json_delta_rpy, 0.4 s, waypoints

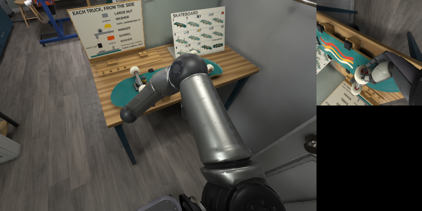R 590 -181 102, 84 -54 7, 0 -13 -99, 14, tips 12 21 104, 13 58 105, 6 37 62, -8 34 55. Base. Head -25 52. Camera 120 -33 635, 56 -26 -79, -42 -91 0

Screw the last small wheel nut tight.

{"arm": {"position": {"x": 0.4, "y": 0.6, "z": 0.1}, "rotation": {"roll": 0.5, "pitch": 0.1, "yaw": 0.5}, "grip": 0.09, "thumb": {"thumb_x": 0.0, "thumb_y": 4.0, "thumb_z": 0.0}, "index": {"index_x": 0.0, "index_y": -5.0, "index_z": 0.0}, "middle": {"middle_x": 0.0, "middle_y": 0.0, "middle_z": -0.7}, "ring": {"ring_x": 0.0, "ring_y": 0.0, "ring_z": 0.1}}, "base": {"forward": -0.6, "left": 0.3, "turn_left": 0.0}}
